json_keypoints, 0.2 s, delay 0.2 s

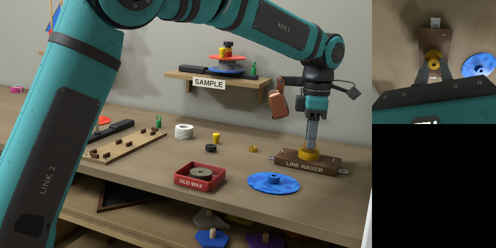R 844 -84 64, 0 0 -100, -83 -56 0, 27. Camera -42 -544 370, 67 69 -28, 72 -69 4
{"arm": {"points": [844.2, -83.2, 184.1, 863.5, -70.6, 64.0, 824.8, -96.6, 64.1]}}

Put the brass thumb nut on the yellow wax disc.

{"arm": {"points": [844.0, -83.7, 182.5, 853.5, -80.6, 62.5, 833.8, -86.7, 62.6]}}
